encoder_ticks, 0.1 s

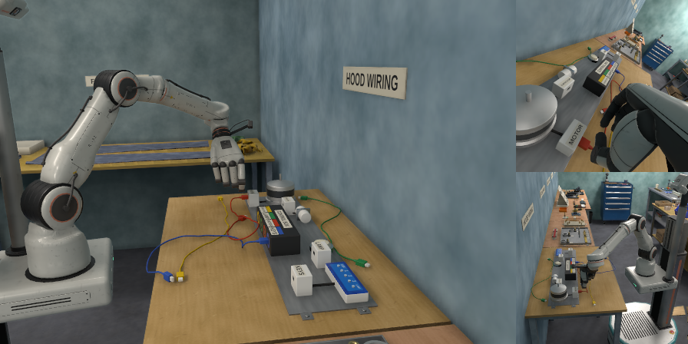R joints -34 32 79 -69 111 103, 611 207 59, 12 -4 -99, -11 -99 3, 2, tips 25 49 154, 26 84 156, 9 61 104, -14 57 93, -30 56 84. Torso joints 411. Base. Camera 251 -1172 483, 29 93 -24, 95 -30 -2
1656,2417,2945,1266,3313,3217,2,25,49,154,26,84,156,9,61,104,-14,57,93,-30,56,84,411,0,0,2048

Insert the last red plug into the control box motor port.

1676,2318,3079,1279,3203,3192,5,25,47,154,26,86,156,9,62,106,-14,58,94,-30,56,85,411,0,0,2048
